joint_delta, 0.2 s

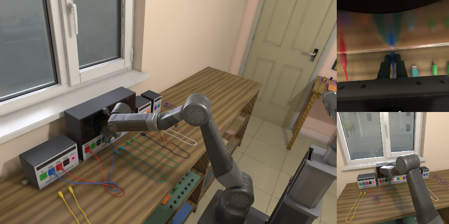R joints -20 42 64 -11 51 26, 725 142 72, 41 -1 -91, -1 -100 0, 10. Torso joints 282. Base. Camera 7 811 851, 42 -74 -52, -83 -55 11

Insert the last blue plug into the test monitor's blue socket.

R502508487501500497490 B500500500
